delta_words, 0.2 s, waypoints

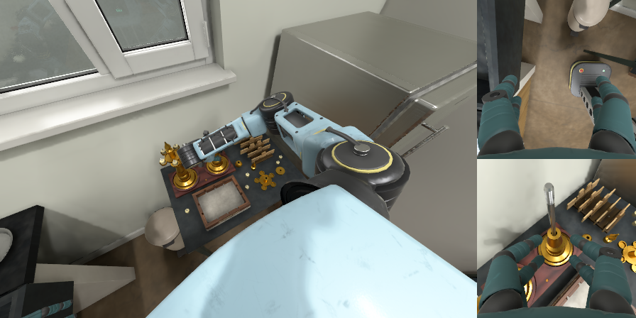R -121 583 449, 16 74 65, 97 0 -24, 40, tips 18 -28 131, 19 28 131, -19 28 131, -19 -28 131. L -482 556 -130, 0 100 0, 73 0 68, 112, tips 19 66 131, 19 -66 131, -19 -66 131, -19 66 131. Base. Head -43 55. Camera 765, 0 82 58, 100 0 0

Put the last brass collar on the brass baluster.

R right 24 up 3 near 27 tipaway 0 open 21t500489500i500511500m500510500r500489500 L right 0 tipaway 0 B500500500
